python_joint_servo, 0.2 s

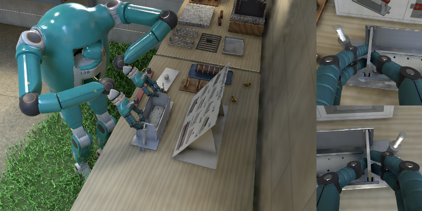R joints 79 49 -63 109 43 -64 142, 575 -38 88, 60 32 -74, 49 -87 2, 0, tips 0 -9 145, 12 7 146, -12 7 147. L joints 112 42 -106 127 -126 101 57, 462 155 89, 62 42 -66, 56 -83 -1, 0, tips 0 8 145, 12 -8 146, -12 -8 146. Torso joints 449. Base. Camera 1298 -668 1066, -52 53 -67, 69 72 3
right.servo_j([1.379, 0.855, -1.099, 1.911, 0.749, -1.124, 2.485])
right.gripper.move(0.000)
right.move_thumb(0.000, -0.009, 0.145)
right.move_index(0.012, 0.007, 0.146)
right.move_middle(-0.012, 0.007, 0.147)
left.servo_j([1.959, 0.739, -1.842, 2.213, -2.197, 1.763, 0.989])
left.gripper.move(0.000)
left.move_thumb(0.000, 0.008, 0.145)
left.move_index(0.012, -0.008, 0.146)
left.move_middle(-0.012, -0.008, 0.146)
torso.move(0.449)
base.move(0.000, 0.000, 0.000)

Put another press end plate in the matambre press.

right.servo_j([1.383, 0.858, -1.098, 1.914, 0.756, -1.129, 2.484])
right.gripper.move(0.001)
right.move_thumb(0.000, -0.010, 0.145)
right.move_index(0.012, 0.009, 0.146)
right.move_middle(-0.012, 0.009, 0.147)
left.servo_j([1.961, 0.744, -1.840, 2.216, -2.194, 1.760, 0.986])
left.gripper.move(0.001)
left.move_thumb(0.000, 0.010, 0.145)
left.move_index(0.012, -0.010, 0.146)
left.move_middle(-0.012, -0.010, 0.147)
